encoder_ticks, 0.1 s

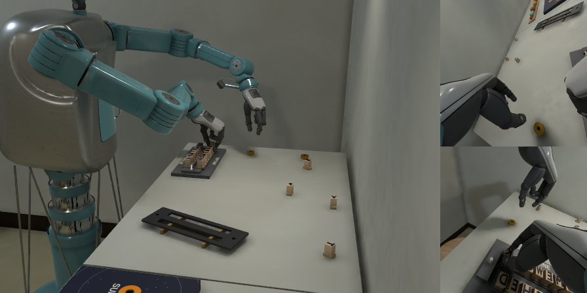R joints 66 -7 -89 82 22 -83 114, 459 160 46, 0 36 -93, 96 -27 -11, 6, tips 16 31 124, 16 59 126, 6 45 63. L joints 91 35 -97 75 103 -42 -28, 598 137 102, 0 -1 -100, -50 86 -1, 20, tips 15 -22 124, 15 -71 125, 6 -44 74. Torso joints 268. Base. Camera 460 -1396 564, 1 95 -32, 100 -2 0
2801,1964,1040,2980,2295,1108,3346,6,16,31,124,16,59,126,6,45,63,3079,2449,942,2906,3225,1569,1729,20,15,-22,124,15,-71,125,6,-44,74,268,0,0,2048

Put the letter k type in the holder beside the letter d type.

2780,2012,998,3054,2194,1143,3433,0,16,44,120,18,47,121,6,45,62,3080,2450,942,2906,3226,1568,1729,20,15,-23,124,14,-72,125,6,-44,75,267,0,0,2048
